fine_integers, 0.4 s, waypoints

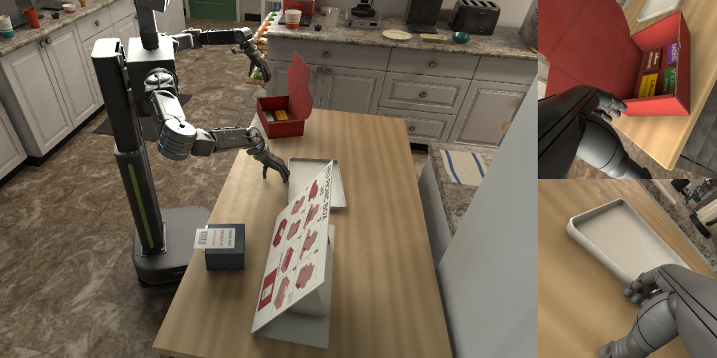R 437 -398 894, 0 0 -100, 96 -29 0, 62, tips 13 2 105, 18 76 106, 4 76 106, -11 77 102, -23 78 90. L 507 204 1022, 1 1 -100, -64 76 0, 81, tips 12 11 103, 18 -89 104, 4 -89 105, -11 -90 102, -23 -88 86. Base. Camera 134 -1424 1757, 20 75 -63, 97 -24 3
43742,-39828,89433,-25214,-18674,39,6174,1300,164,10490,1807,7611,10570,366,7585,10567,-1102,7682,10193,-2283,7816,9040,50692,20438,102188,-10747,29439,62,8060,1230,1101,10305,1768,-8911,10394,365,-8941,10549,-1071,-8986,10228,-2332,-8764,8586,0,0,0

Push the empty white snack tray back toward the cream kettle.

50146,-41952,89471,-24930,-19277,-112,6284,1301,137,10493,1805,7627,10568,266,7684,10466,-1099,7697,10192,-2278,7754,9065,50761,20500,102136,-10909,29433,29,8060,1234,1099,10311,1763,-8929,10376,369,-8937,10554,-1051,-8973,10175,-2358,-8755,8592,-8,21,7
